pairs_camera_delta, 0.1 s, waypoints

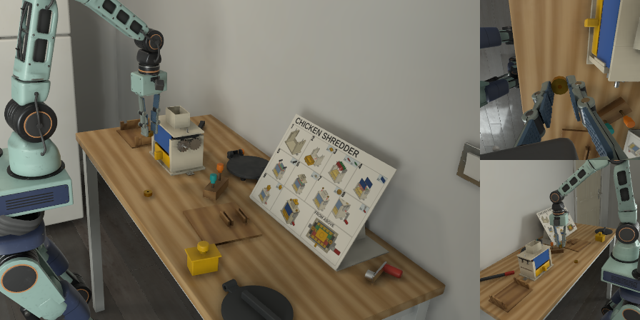R -286 -101 1669, -7 90 43, 70 -26 67, 24. Base. Camera 827, 7 -90 -43

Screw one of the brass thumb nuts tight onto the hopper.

position x=+14 y=-75 z=+43 rotation rx=+2.2 ry=-26.3 rz=-12.3 grip=-24 | base forward=+0 left=+0 turn_left=+0.0
